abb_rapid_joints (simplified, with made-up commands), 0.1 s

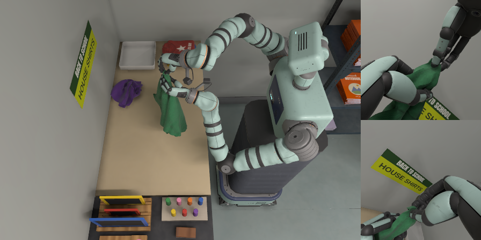R joints 138 22 -96 54 119 -115 120, 563 6 1390, 30 -17 -94, 82 -46 34, 3, tips 13 31 104, 18 47 106, 5 47 106. L joints 56 13 -24 110 -2 -65 143, 567 -6 1339, 61 -77 17, -73 -63 -26, 0, tips 13 -30 105, 17 -43 105, 4 -41 106. Torso joints 307. Base. Camera 491 667 2129, 1 -52 -86, -100 0 -1
T_ROB_R: MoveAbsJ [138.4,21.9,-96.0,53.9,119.4,-114.8,119.5], v10, fine, tool0;
T_ROB_R: g_MoveTo 3.2;
T_ROB_R: Set_thumb [12.7,30.9,104.2];
T_ROB_R: Set_index [17.7,46.7,105.9];
T_ROB_R: Set_middle [4.7,46.7,106.4];
T_ROB_L: MoveAbsJ [56.4,13.1,-24.4,109.8,-1.8,-64.5,142.9], v10, fine, tool0;
T_ROB_L: g_MoveTo 0.0;
T_ROB_L: Set_thumb [12.9,-29.7,105.1];
T_ROB_L: Set_index [16.6,-42.7,105.5];
T_ROB_L: Set_middle [3.7,-40.6,106.0];
Set_torso [306.9];
Set_base [0.0,0.0,0.0];

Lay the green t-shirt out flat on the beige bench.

T_ROB_R: g_MoveTo 49.9;
T_ROB_R: Set_thumb [12.7,4.9,104.2];
T_ROB_R: Set_index [17.7,67.7,104.9];
T_ROB_R: Set_middle [3.7,71.7,105.4];
T_ROB_L: Set_thumb [15.3,-54.0,94.5];
T_ROB_L: Set_index [16.4,-26.3,97.7];
T_ROB_L: Set_middle [4.2,-31.1,100.4];
Set_base [-0.1,-0.1,0.0];
